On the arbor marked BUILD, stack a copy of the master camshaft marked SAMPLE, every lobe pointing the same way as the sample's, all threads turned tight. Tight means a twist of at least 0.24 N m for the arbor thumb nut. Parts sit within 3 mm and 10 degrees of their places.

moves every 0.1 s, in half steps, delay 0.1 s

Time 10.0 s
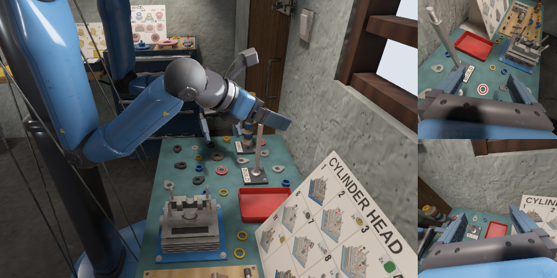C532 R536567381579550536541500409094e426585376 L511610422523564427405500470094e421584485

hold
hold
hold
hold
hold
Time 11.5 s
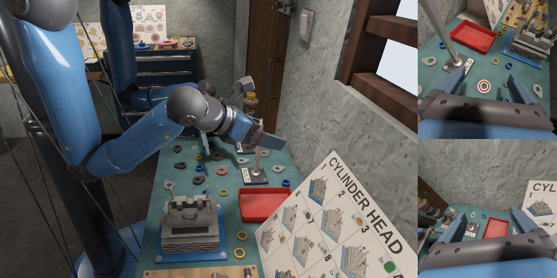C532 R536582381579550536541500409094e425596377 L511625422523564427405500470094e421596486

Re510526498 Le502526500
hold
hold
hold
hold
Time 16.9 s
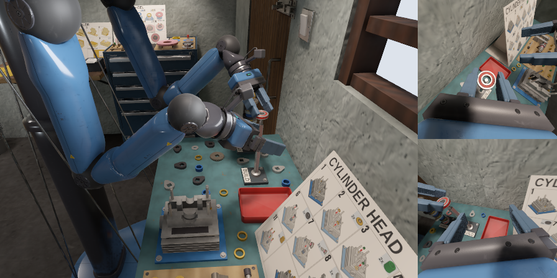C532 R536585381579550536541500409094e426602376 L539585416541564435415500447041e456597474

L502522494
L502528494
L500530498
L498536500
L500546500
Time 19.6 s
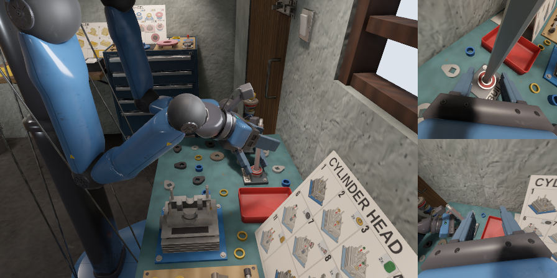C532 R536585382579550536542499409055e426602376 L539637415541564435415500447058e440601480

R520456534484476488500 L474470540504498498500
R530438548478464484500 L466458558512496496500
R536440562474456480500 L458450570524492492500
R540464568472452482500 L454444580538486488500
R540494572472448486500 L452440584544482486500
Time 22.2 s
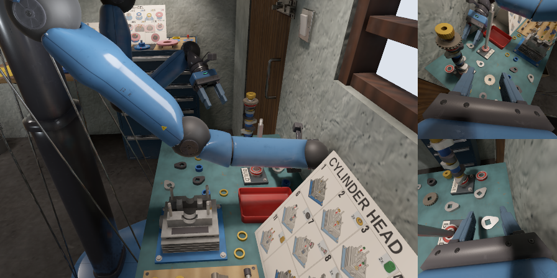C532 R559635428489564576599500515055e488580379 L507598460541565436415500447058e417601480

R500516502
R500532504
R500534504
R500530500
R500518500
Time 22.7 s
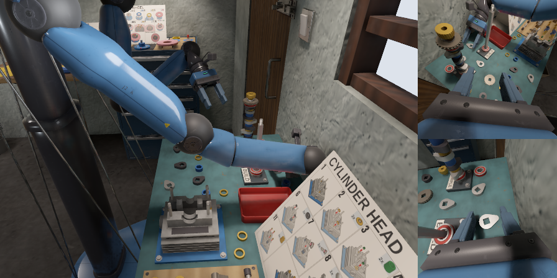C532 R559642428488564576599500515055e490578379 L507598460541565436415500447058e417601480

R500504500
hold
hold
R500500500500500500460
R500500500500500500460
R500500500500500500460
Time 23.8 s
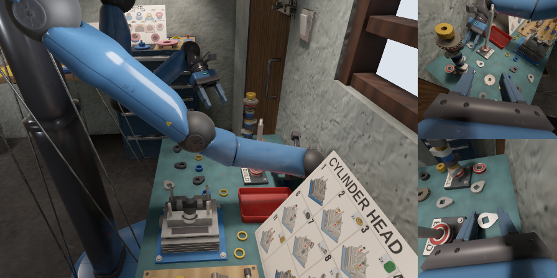C532 R559643428488564576599500515044e491577379 L507598460541565436415500447058e417601480

R498442498498494488500
R494430496494484470500
R492428496490476454500
R492434496488468444500
R492438496484464440500
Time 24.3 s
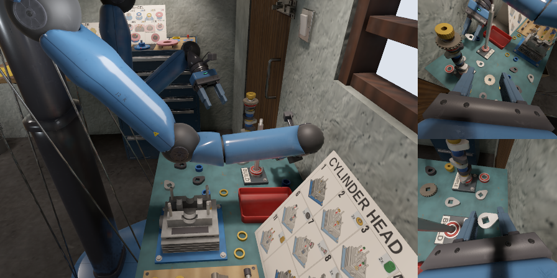C532 R558626427497571571593476529044e482585379 L507598460541565436415500447058e417601480

R494440494482462440500
R494442494480460442500
R494442494478460444500
R492440494476460444500
R492440494472458446500
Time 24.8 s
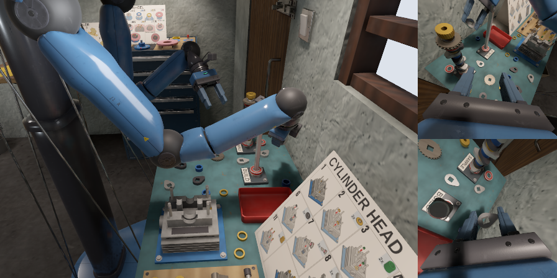C532 R557610425516580558550443565044e473590381 L507598460541565436415500447058e417601480

R494440492470458448500
R494438494468458450500
R492440494466458452500
R492440492462458454500
R494438492460458456500
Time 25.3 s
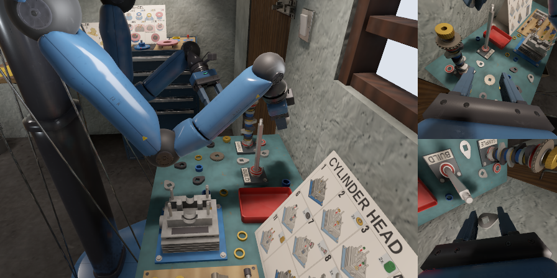C532 R554593423535583543492456590044e470592384 L507598460541565436415500447058e417601480

R494436494458458456500
R492438494458458458500
R492438494456458460500
R492442492452458464500
R492452492450458468500
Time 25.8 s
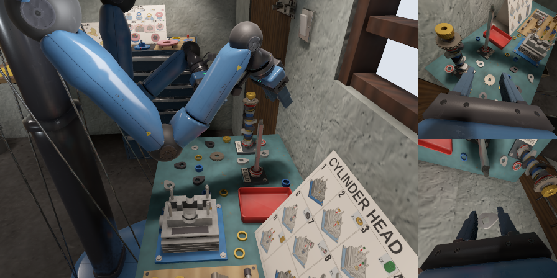C532 R552576421554579528447506585044e471591388 L507598460541565436415500447058e417601480

R490470494448456470500
R490492494448454476500
R488506492448454480500
R488510492446454482500
R486510494444454484500
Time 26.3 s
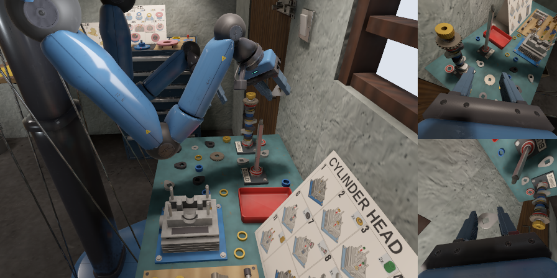C532 R550572419564575515426554541044e468591392 L507598460541565436415500447058e417601480

R486510494444454486500
R488510494444454488500
R488512494444454490500
R486510494444454490500
R486510492442454492500
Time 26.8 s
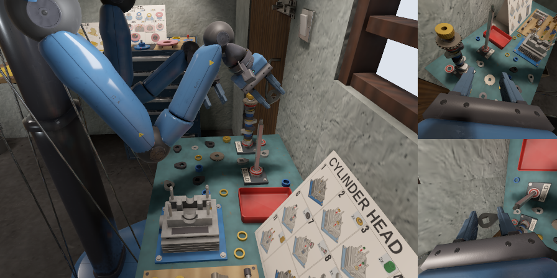C532 R546575418568573505431567474044e462594392 L507598460541565436415500447058e417601480

R486510492442456492500
R488510494442458494500
R488510494440458496500
R486510494440458498500
R486510494442458498500
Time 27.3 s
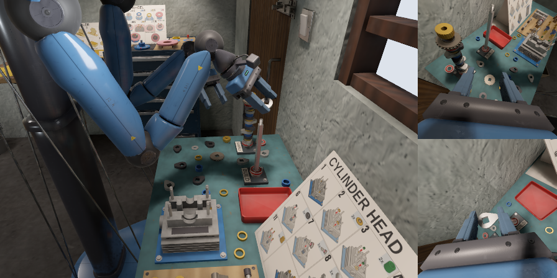C532 R543578416573569494457538418044e455597391 L507598460541565436415500447058e417601480

R488512494444462500500
R490516496454470500500
R494526496472480500500
R498526498486490500500
R498518500
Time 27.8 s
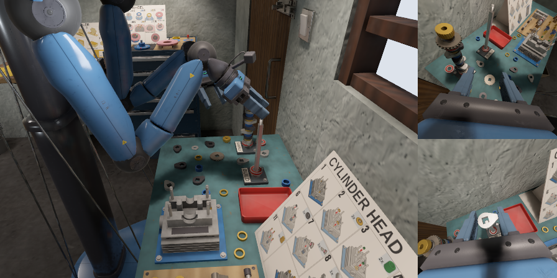C532 R540584414575565488483501401044e448599388 L507598460541565436415500447058e417601480

hold
R500502500500500500500
hold
hold
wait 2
R502510502
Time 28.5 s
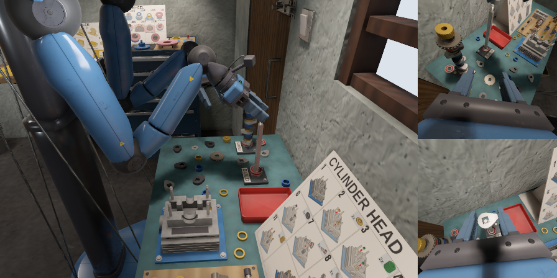C532 R540585415575564487484500401044e446600387 L507598460541565436415500447058e417601480

R504522502
R502528502500502500500
R500530500
R500532500
R500542500
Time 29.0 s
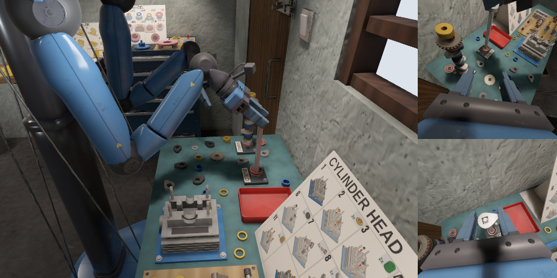C532 R541591415575565487483500402044e444600386 L507598460541565436415500447058e417601480

R498560500
R498572498
R498582498
R498584498
R498584498
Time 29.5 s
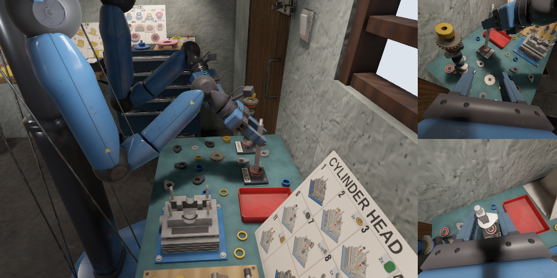C532 R541608415575565487483500402044e436601381 L507598460541565436415500447058e417601480

R498584498
R498578498
R498568498
R498552498
R498534498
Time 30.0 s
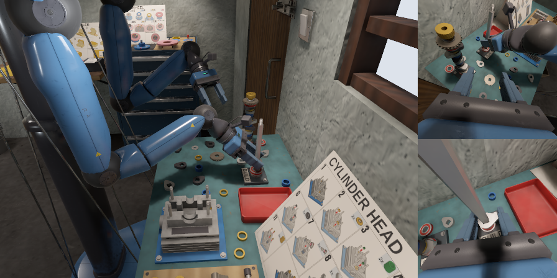C532 R541630415575564487483500401044e431602377 L507598460541565436415500447058e417601480

R498516498
hold
hold
R498498498500500500517
hold
hold
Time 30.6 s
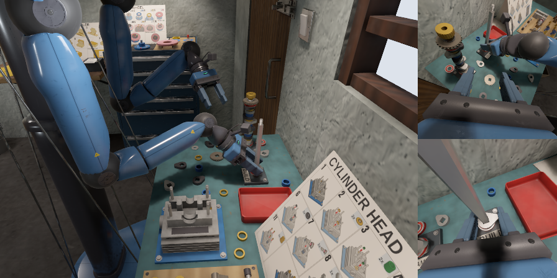C532 R541635415576564487483501401044e431602377 L507599460541565436415500447058e417601480

hold
R500498500
hold
R494494502 L504506506
R480484504 L510516520498500500500
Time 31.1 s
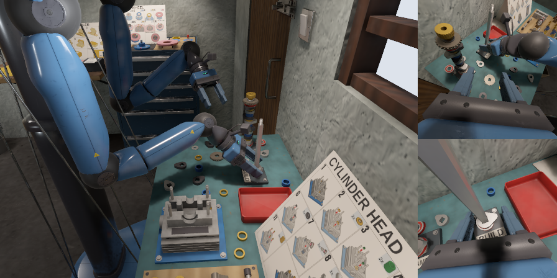C532 R540635415575564487483500401061e431602377 L507599460541565436415500447058e417601480

R460478502500504502500 L518528538
R440476490500512502500 L526540556
R438482472500522502500 L532550570
R446500452500534504500 L536556576
R460510448500536504500 L540560580
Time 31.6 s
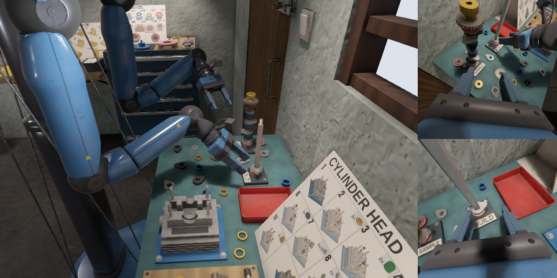C532 R527630411572565479471501404061e425602372 L514609474541564435415500447058e422602480

R472510456500530502500 L540562582
R484506472498520500500 L538558578
R492504488 L534552572
R498500498500502500500 L528544560
L520532542
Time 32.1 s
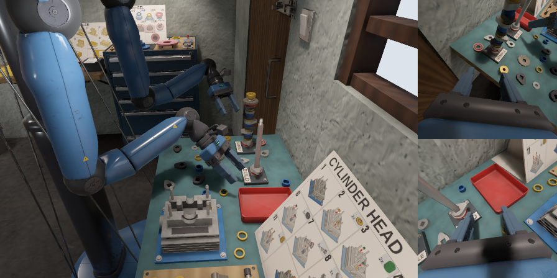C532 R522632403566566465453500411061e424602371 L524625495541564434415500447058e435602487

L512518526
L506508512
hold
hold
hold
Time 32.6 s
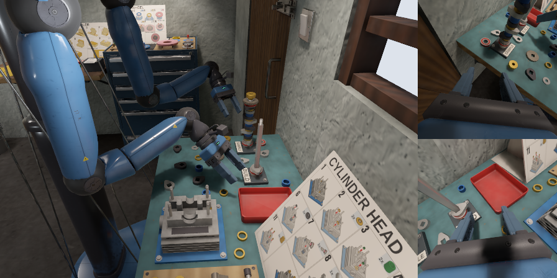C532 R522632403566566465453500412061e424602371 L526628500541564435415500447058e439601491

hold
R500498500 L500496500
R500488500e500488500 L500486500e500488500
R498472500e500472500 L500472500e500472500
R498460500e500460500 L498460500e500460500
R498450498e500458500 L498450498e500458500
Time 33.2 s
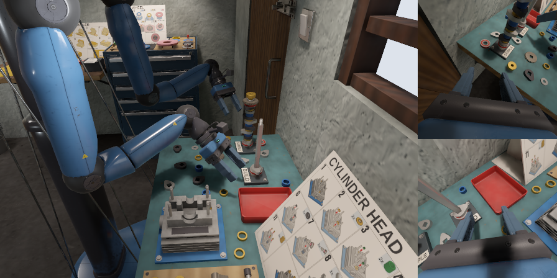C532 R522628403566566465453500412061e424599371 L526625500541564435415500447058e439598491

R500448498e502458502 L500448498e502458500
R500456500e502460502 L500454500e502458500
R500460500e500460500 L500460500e500460500
R500462500e500460500 L500462500e500460500
R500460500e500460500 L500460500e500460500
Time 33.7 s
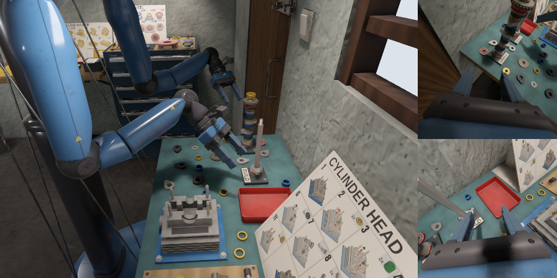C532 R522616403566566465453500412061e424587371 L526612500541564435415500447058e439587491

R500460500e502460500 L500460500e500460500
R500458500e502460500 L500460500e500460500
R500460500e500460500 L498460500e500460500
R500466500e500460500 L500466500e500460500
R500480500e500466500 L500480500e498466498
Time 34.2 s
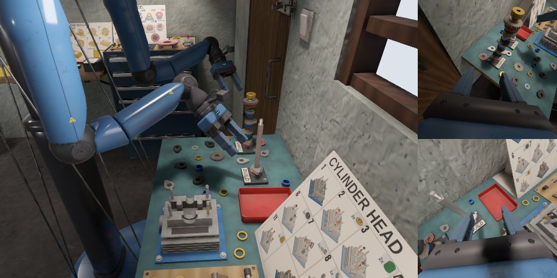C532 R522604403566566465453500412061e424576371 L526601500541564435415500447058e439576491

hold
hold
hold
hold
R490520494500504500484
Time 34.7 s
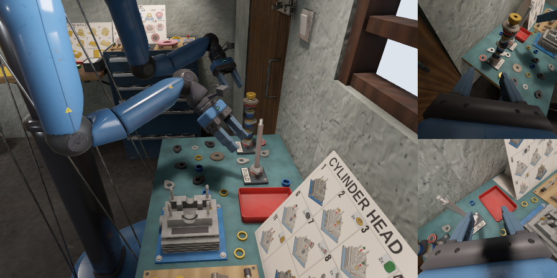C532 R522602403566566465453500412061e424572371 L526599500541564435415500447058e439572490

R480546488500510498500
R472574482498514498500
R466594478498518498500
R464600480500518498500
R470594482500514498500
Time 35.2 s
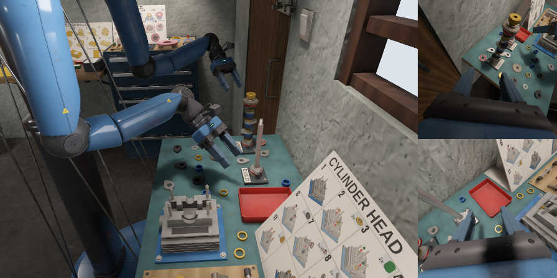C532 R516617399563565457444500417050e422572369 L526599500541564435415500447058e439572491

R482570488
R492546496500504500500
R498524500
R498510500
hold
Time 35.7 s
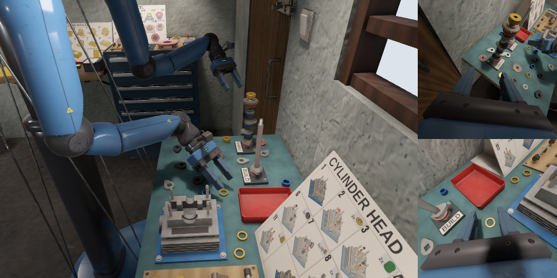C532 R512634397561564452438500421045e424572370 L526599500541564435415500447058e439572491

hold
hold
hold
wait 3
R502516498
R502532498
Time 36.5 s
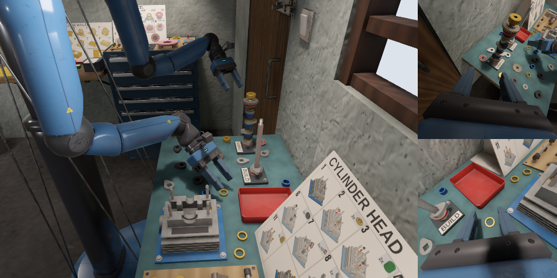C532 R512635397561564453438500421045e423572370 L526599500541564435415500447058e439572491

R500536500
R500532502
R500518500
hold
hold
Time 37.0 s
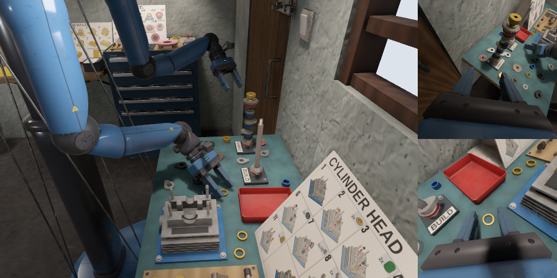C532 R512643396561564452438500421045e426572372 L526599500541564435415500447058e439572491

R500500500
R500500500500498500460
R500500500500498500460
R500500500500500500460
R500498500500500500460
hold
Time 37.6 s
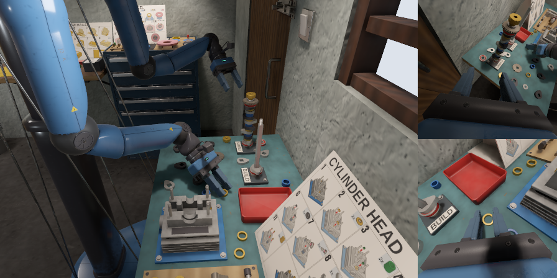C532 R512643396561564453439500421026e425572372 L526599500541564435415500447058e439572491

hold
R500496500
R500476500
R500448500
R500418500
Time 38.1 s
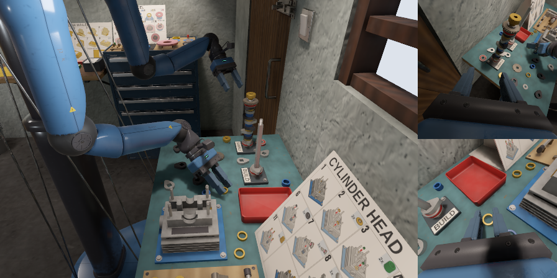C532 R512639396561564453439500421025e425572371 L526599500541564435415500447058e439572491

R502396502500502500500
R516386512
R532382522
R544386530
R552388536
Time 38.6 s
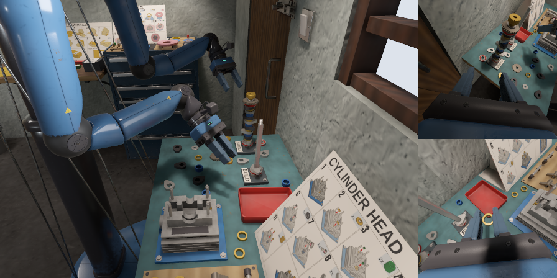C532 R517610400561565453439500421025e423572370 L526599500541564435415500447058e439572491

R558394540
R564402544
R570420548
R568442548
R548478536
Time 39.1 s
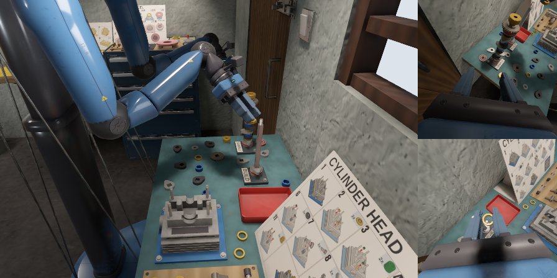C532 R534585412560564453438500421025e440571386 L526599500541564435415500447058e439572491

R526506520
R512512506
R502506500
R500502500
hold
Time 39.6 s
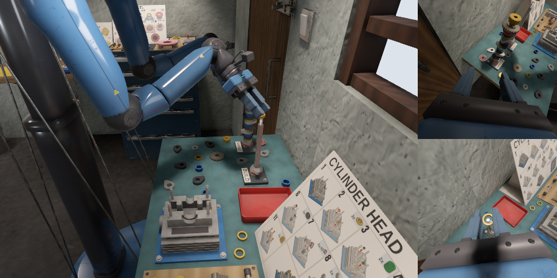C532 R539585415560564453438500421025e447569392 L526599500541564435415500447058e439572491

hold
hold
R500500500
hold
hold
R502510500
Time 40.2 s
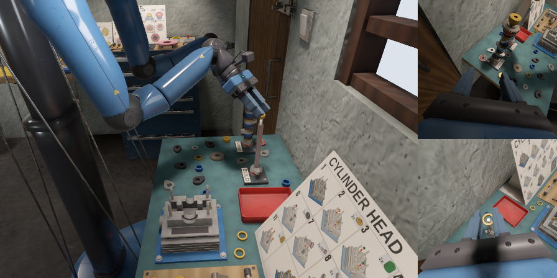C532 R539585416561564453439500421025e447569392 L526599500541564435415500447058e439572491

R504522500
R504526498
R502528498
R500532500
R498538500
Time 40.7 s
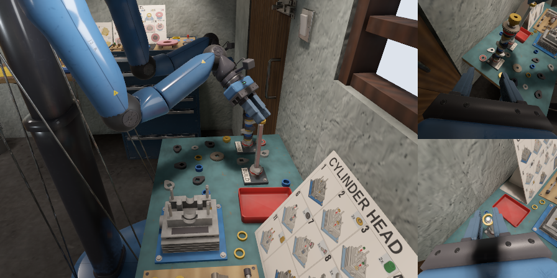C532 R540590415560564453438500421025e446569391 L526599500541564435415500447058e439572491

R498554500
R498570500
R500578500
R500580500
R500580500
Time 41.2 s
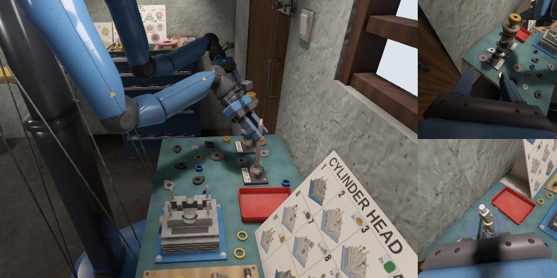C532 R540607415561564452438500421025e445570390 L526599500541564435415500447058e439572491

R500578502
R498572502
R498564500
R498548500
R500530500
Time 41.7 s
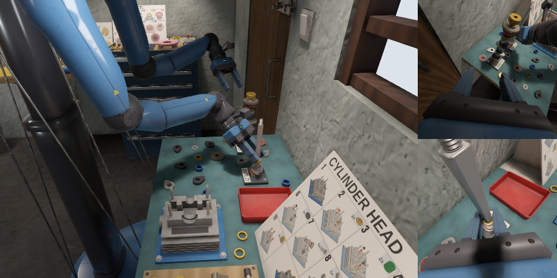C532 R540628415561564452438500421025e447569392 L526599500541564435415500447058e439572491

R500514500
hold
hold
R498500500500500500527
hold
R500500500
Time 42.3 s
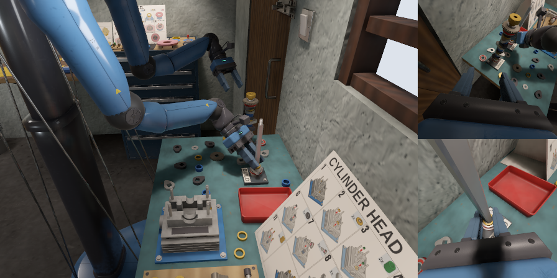C532 R540632416561564453439500421025e448569392 L526599500541564435415500447058e439572491

hold
hold
hold
R498496502
R484486512
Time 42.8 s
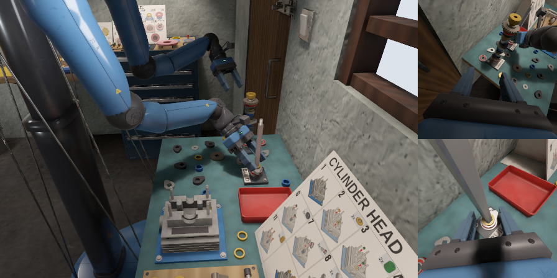C532 R540632416561564453438500421052e448569392 L526599500541564435415500447058e439572491

R468476524502502500500
R458474536516510498500
R456478540532520496500
R466490536542530496500
R478500530548538498500
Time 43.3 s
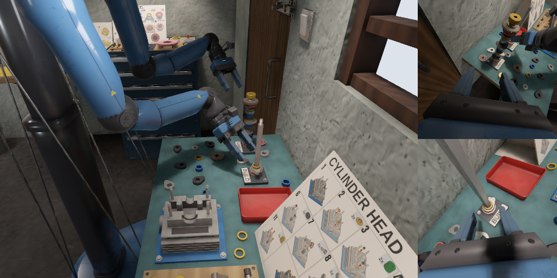C532 R531626424557570458431514429052e444570391 L526599500541564435415500447058e439572491

R482506526550544500500
R484508526550546500500
R482506526548546502500
R480504526546546504500
R480504526544548506500
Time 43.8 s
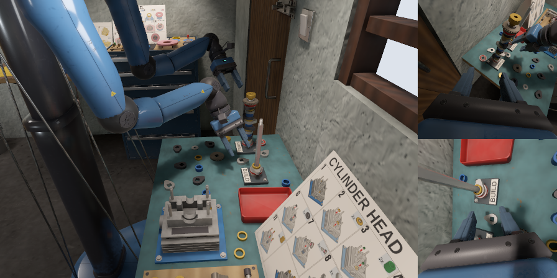C532 R525628431542587474410537476052e444570391 L526599500541564435415500447058e439572491

R480506526542550508500
R482504528540552512500
R482504528538552514500
R482502528536554514500
R480502526534554516500
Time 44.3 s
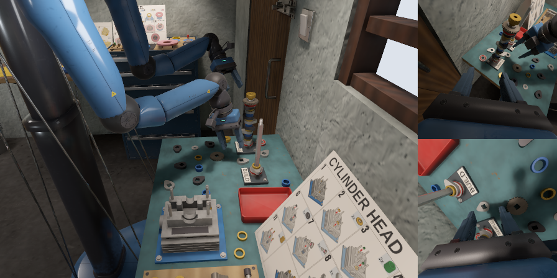C532 R520629439525597492410526535052e445570390 L526599500541564435415500447058e439572491

R480502526532554520500
R480502526530554522500
R480502528528554524500
R480502528526556526500
R480502526522556528500
